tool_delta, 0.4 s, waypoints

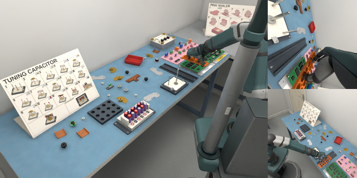R 414 661 1209, 39 79 48, -77 0 63, 29, tips 15 17 124, 15 77 126, 6 45 63. Base. Camera 797, 2 60 80, 100 -3 0

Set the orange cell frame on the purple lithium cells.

R500501499500500500485t501517497i502483497m500500500 B614508582
